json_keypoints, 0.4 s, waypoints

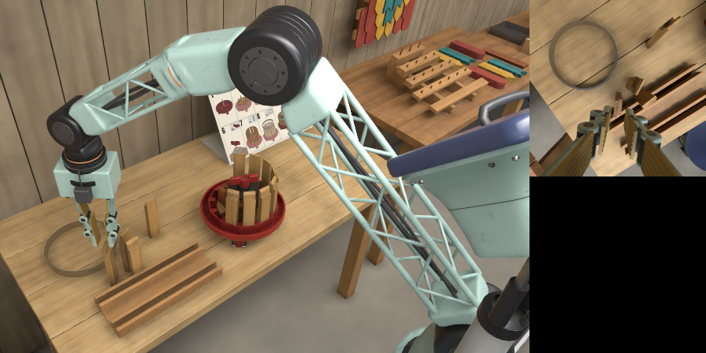R 775 413 192, 0 0 -100, -66 -75 0, 25. Base. Camera -66 687 1096, 55 -53 -64, -66 -75 6
{"arm": {"points": [775.6, 412.8, 311.5, 790.2, 429.5, 191.5, 760.6, 395.6, 191.6]}, "base": [0.0, 0.0, 0.000]}

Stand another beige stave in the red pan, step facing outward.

{"arm": {"points": [780.9, 408.1, 253.4, 795.2, 425.1, 133.3, 766.1, 390.9, 133.4]}, "base": [-0.1, 0.0, 0.000]}
